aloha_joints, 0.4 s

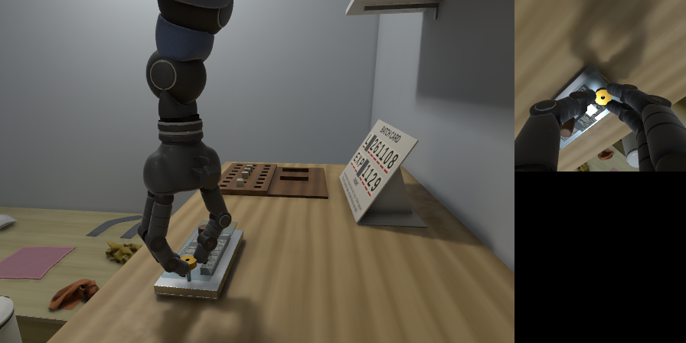R joints 81 125 -123 129 -54 -20 -49, 121 -660 865, 0 0 -100, -72 70 0, 15, tips 0 -18 176, 15 19 178, -15 21 178. Torso joints 838. Base. Camera -299 -848 1122, 94 18 -27, 19 -98 -1
[1.409, 2.175, -2.141, 2.257, -0.944, -0.348, -0.858, 0.10, 0.000, -0.018, 0.176, 0.015, 0.019, 0.178, -0.015, 0.021, 0.178, 0.838, 0.000, 0.000, 0.000]

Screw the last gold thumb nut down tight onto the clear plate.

[1.473, 2.207, -2.159, 2.252, -0.991, -0.352, -0.068, 0.00, 0.000, -0.010, 0.173, 0.015, 0.013, 0.176, -0.015, 0.015, 0.176, 0.838, 0.000, 0.000, 0.000]
